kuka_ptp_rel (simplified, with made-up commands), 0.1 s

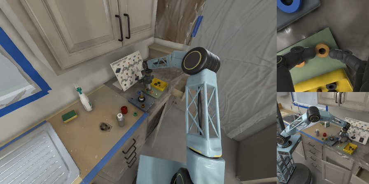R joints 1 50 34 81 -30 59 9, 797 263 937, 0 1 -100, 87 50 0, 26, tips 0 -27 158, 30 117 164, 0 22 160, -30 120 162. Torso joints 486. Base. Head 10 44. Camera 21 217 1641, 71 12 -70, 17 -99 0

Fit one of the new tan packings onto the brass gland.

PTP_REL {A1 0.04, A2 -0.26, A3 0.08, A4 -0.09, A5 0.17, A6 0.31, A7 -0.11}
GRIP(10.9)
SET_thumb({thumb_x 0.0, thumb_y 2.1, thumb_z -0.9})
SET_index({index_x 0.0, index_y -2.0, index_z 2.4})
SET_middle({middle_x 0.0, middle_y -2.1, middle_z -0.3})
SET_ring({ring_x 0.0, ring_y -2.0, ring_z 0.8})
